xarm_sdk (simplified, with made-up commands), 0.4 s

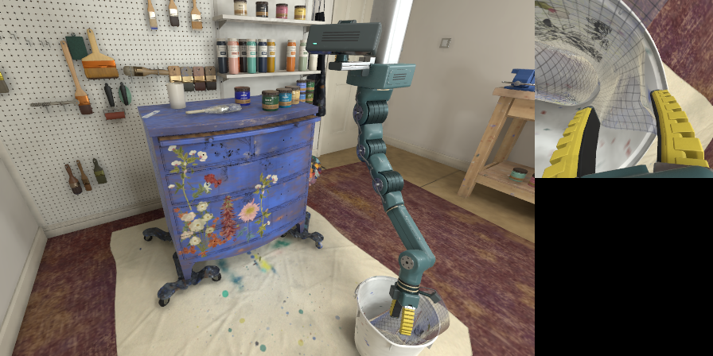R 226 460 278, 27 23 -93, 58 74 35, 64. Base. Camera 880 661 1119, -45 -76 -47, -86 51 1
arm.set_servo_cartesian([226.4, 459.7, 278.2, 159.5, 3.6, 140.6])
arm.set_gripper_position(596)
base.move(0.0, 0.0, 0.0)

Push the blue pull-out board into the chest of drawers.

arm.set_servo_cartesian([216.2, 432.9, 308.8, 159.5, 3.6, 140.6])
arm.set_gripper_position(590)
base.move(-0.2, 0.0, 0.0)
